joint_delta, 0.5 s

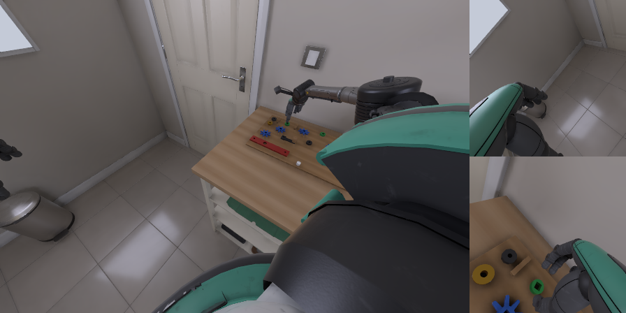R joints 79 73 -100 50 -104 40 -134, 476 -718 61, 1 1 -100, 59 -81 0, 42, tips 15 18 125, 24 75 125, 6 75 125, -10 40 66, -21 39 60. L joints 53 41 -30 118 44 -104 42, 486 189 279, 0 0 -100, -100 0 0, 96, tips 15 12 123, 21 -106 124, 4 -106 125, -13 -107 122, -28 -104 102. Torso joints 352. Base. Head -37 46. Camera 78 -49 529, 53 -42 -74, -60 -80 2

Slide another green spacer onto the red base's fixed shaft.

R481488495485500484512501t500500500i500500500m500499500r500500500l500500500 B500500500 E500499
